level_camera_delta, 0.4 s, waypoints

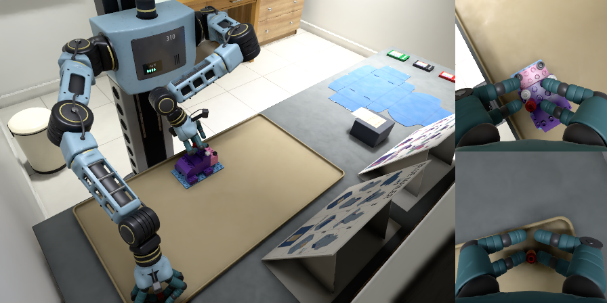R -120 788 270, 22 87 -45, -91 1 -42, 8, tips 19 -13 109, 19 12 108, -19 14 109, -19 -15 109. L -55 708 750, 49 87 9, 17 0 -99, 26, tips 19 21 109, 19 -21 109, -19 -21 109, -19 21 109. Base. Camera 805, 3 70 72, 100 -4 0

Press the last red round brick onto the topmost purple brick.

R500490501500500500502t500499500i500502501m500498500r500502500 L501491501500500500499t500500500i500500500m500500499r500500500 B500500500
